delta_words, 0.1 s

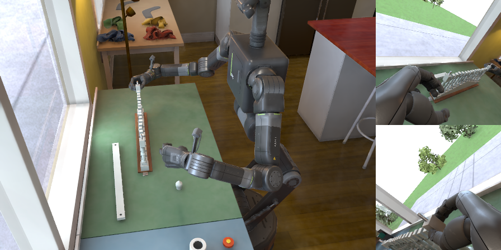R -269 913 1576, 12 7 -99, -99 -3 -13, 17, tips 17 32 124, 21 64 125, 7 63 125, -10 43 56, -22 42 51. L -47 817 963, 8 50 86, 99 1 -10, 30, tips 15 -25 124, 23 -69 125, 6 -69 125, -10 -40 66, -21 -39 59. Base. Camera 1893, 0 59 80, 100 0 0

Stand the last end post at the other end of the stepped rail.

R right 1 down 13 tipaway 1 tipright 1 close 15t503537482i499478491m498480490r500500500l501499501 L right 0 tipaway 0 close 1t500499500i500500500m499500500l500500500 B500500500
